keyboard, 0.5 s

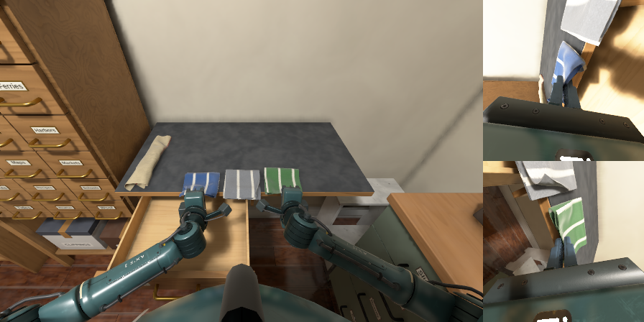R 141 508 405, 5 47 88, 2 -88 47, 5. L -133 498 405, -8 34 94, 3 94 -34, 5. Base. Head 0 42. Camera 1379, 0 67 74, 100 0 0

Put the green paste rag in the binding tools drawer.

R> r9 s3 k2 x1 L> r7 s2 k2 x1
